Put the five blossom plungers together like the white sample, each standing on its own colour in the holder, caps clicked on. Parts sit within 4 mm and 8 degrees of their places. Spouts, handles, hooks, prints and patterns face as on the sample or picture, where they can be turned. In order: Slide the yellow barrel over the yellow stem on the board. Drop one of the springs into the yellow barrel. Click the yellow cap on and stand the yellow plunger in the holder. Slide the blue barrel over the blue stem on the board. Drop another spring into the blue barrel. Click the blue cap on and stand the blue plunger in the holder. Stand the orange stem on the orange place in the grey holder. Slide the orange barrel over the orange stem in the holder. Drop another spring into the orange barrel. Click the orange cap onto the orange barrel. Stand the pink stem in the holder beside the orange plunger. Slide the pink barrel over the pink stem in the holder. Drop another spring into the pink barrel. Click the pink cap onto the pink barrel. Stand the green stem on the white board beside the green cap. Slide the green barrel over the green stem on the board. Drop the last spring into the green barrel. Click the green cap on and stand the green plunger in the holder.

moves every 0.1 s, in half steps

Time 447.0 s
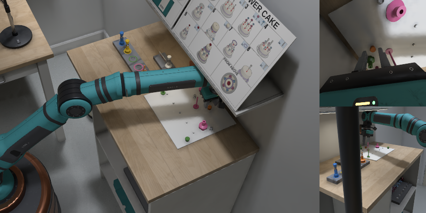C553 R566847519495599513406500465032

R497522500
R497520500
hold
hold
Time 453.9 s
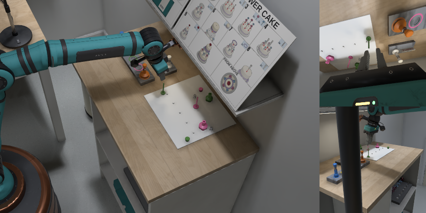C553 R516828539523596513453499588020

R616516426508534477500
R621518434508532474500
R626516441508530474500
R624516448507528473500
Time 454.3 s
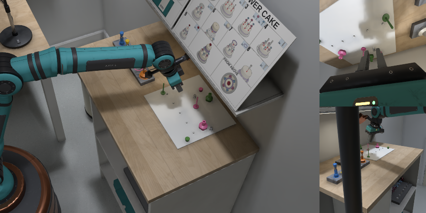C553 R535831527537592512470499596020

R610510457506526475500
R590506468504522476500
R561496481501518482500
R532490493501512487500
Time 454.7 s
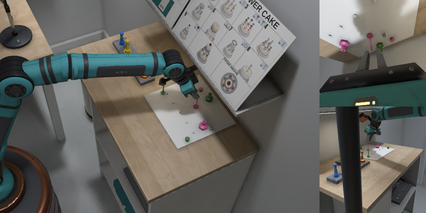C553 R551833521550586509483499599020

hold
hold
hold
hold
hold
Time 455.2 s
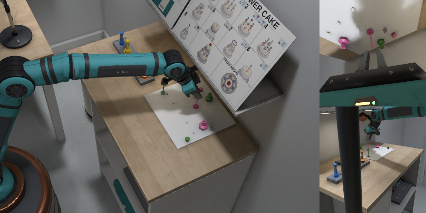C553 R553832521552585508486499599020

R497496500
hold
R496496501
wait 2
R496506501
R494524503
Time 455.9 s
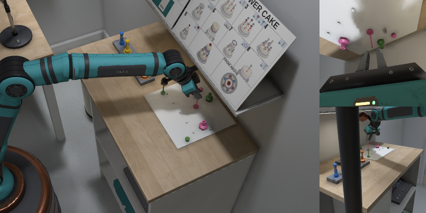C553 R553833521552585508486499599020

R494540503
R497546503
R497536503
hold
